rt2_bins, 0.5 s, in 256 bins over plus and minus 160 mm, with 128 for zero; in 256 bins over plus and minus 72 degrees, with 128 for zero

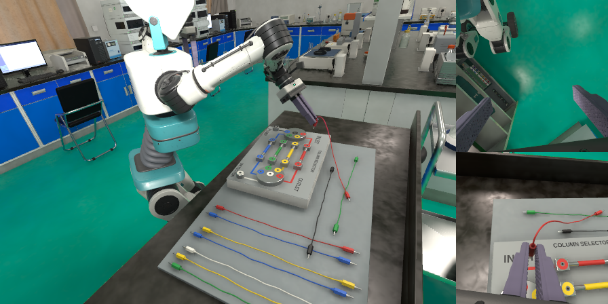R 531 -300 141, 31 -61 -73, -90 -44 -1, 11. L 260 320 305, 0 0 -100, 0 100 0, 128. Base. Camera -91 -968 558, 31 79 -52, 91 -41 -8

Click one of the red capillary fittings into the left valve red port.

0 117 163 108 112 120 147 254 128 128 128 128 128 128 0 128 128 128
